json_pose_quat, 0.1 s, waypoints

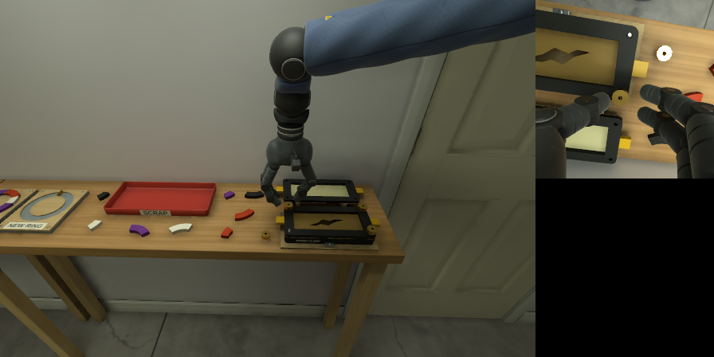R 686 -32 974, -1 0 -100, -9 100 0, 34, tips 0 -29 177, 15 28 178, -15 27 178. Base. Head 2 35. Camera 144 0 1413, 82 3 -58, 3 -100 0
{"arm": {"position": [0.686, -0.032, 0.974], "rotation": [0.005, 0.046, -0.999, 0.000], "gripper": 0.034, "thumb": [0.000, -0.029, 0.177], "index": [0.015, 0.028, 0.178], "middle": [-0.015, 0.027, 0.178]}, "base": [0.000, 0.000, 0.000], "head": [0.035, 0.612]}

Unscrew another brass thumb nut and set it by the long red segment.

{"arm": {"position": [0.692, -0.037, 0.968], "rotation": [0.003, -0.055, -0.999, 0.002]}, "head": [0.017, 0.627]}
